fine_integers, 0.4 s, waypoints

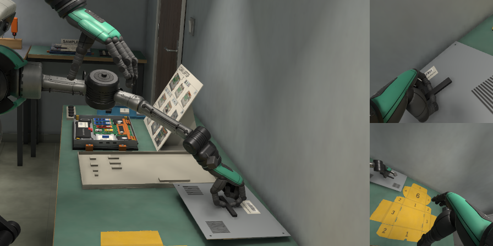R 439 -196 443, 0 0 -100, 100 0 0, 96, tips 15 -12 123, 21 106 124, 4 106 125, -13 107 122, -28 104 102. L 737 174 24, 0 0 -100, -96 -27 0, 3, tips 18 -32 108, 19 -56 109, 6 -44 64, -10 -41 56, -21 -40 52. Base. Camera 650 -1223 658, -4 96 -27, 99 6 8
43895,-19557,44258,22210,22217,-27,9600,1495,-1203,12307,2111,10564,12424,395,10632,12533,-1254,10667,12163,-2815,10435,10223,73737,17441,2406,-25064,18938,61,281,1842,-3249,10783,1877,-5637,10907,622,-4424,6351,-1019,-4141,5647,-2145,-4017,5159,0,0,0

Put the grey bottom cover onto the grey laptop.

43823,-19574,44277,22204,22210,-14,9600,1492,-1200,12307,2112,10562,12425,393,10631,12533,-1256,10666,12164,-2816,10434,10224,73141,17200,7720,-25075,18943,60,0,1986,-5260,9385,2371,-3340,9104,622,-4515,6257,-1029,-4250,5580,-2143,-4115,5064,-10,6,-2
